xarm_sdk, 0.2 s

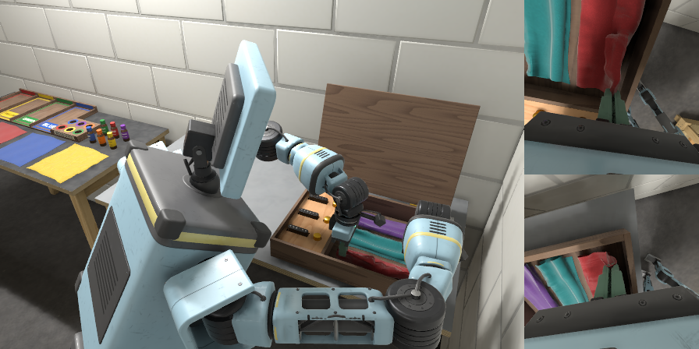R 599 -253 85, 0 1 -100, -81 -58 -1, 2. L 486 -92 89, 0 0 -100, -82 -58 0, 2. Base. Camera -53 -690 891, 36 75 -56, 89 -45 -3
right.set_servo_cartesian([599.2, -253.0, 84.7, -179.4, 0.4, -54.6])
right.set_gripper_position(17)
left.set_servo_cartesian([485.6, -91.9, 88.8, -180.0, -0.1, -54.7])
left.set_gripper_position(18)
base.move(0.0, 0.0, 0.0)

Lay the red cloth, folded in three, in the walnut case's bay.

right.set_servo_cartesian([600.2, -252.7, 79.7, -179.5, 0.4, -54.6])
right.set_gripper_position(0)
left.set_servo_cartesian([486.6, -91.7, 83.8, -180.0, -0.1, -54.8])
left.set_gripper_position(0)
base.move(0.0, 0.1, 0.0)
